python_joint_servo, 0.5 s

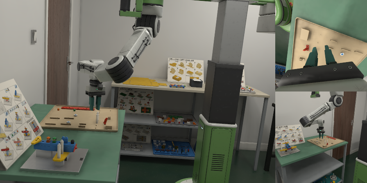R joints -75 60 117 126 -51 -88 -3, 580 -7 112, 0 0 -100, 84 54 0, 27. Torso joints 607. Base. Camera 383 1546 528, -2 -98 -20, -100 0 7
arm.servo_j([-1.306, 1.055, 2.049, 2.208, -0.882, -1.542, -0.045])
arm.gripper.move(0.027)
torso.move(0.607)
base.move(0.000, 0.000, 0.000)

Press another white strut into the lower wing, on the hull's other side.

arm.servo_j([-1.155, 0.922, 2.048, 2.172, -0.786, -1.610, -0.177])
